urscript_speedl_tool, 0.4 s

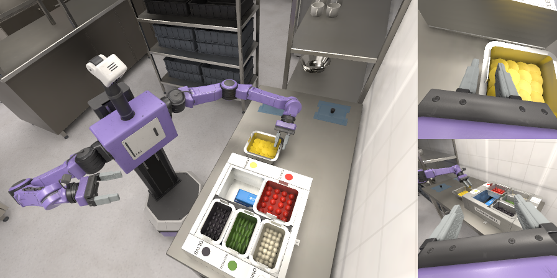R -431 691 395, 97 16 20, 23 -19 -96, 94. L 212 984 717, -37 60 -71, -89 0 46, 32. Base. Camera 1072, -12 77 63, 99 15 0

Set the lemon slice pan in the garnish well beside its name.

speedl(in_tool([0.000, 0.000, 0.000, 0.00, 0.00, 0.00]), a=5) # right
rq_move(0) # right
speedl(in_tool([0.000, 0.000, 0.000, 0.00, 0.00, 0.00]), a=5) # left
rq_move(241) # left
set_base([0.000, 0.000, 0.000])
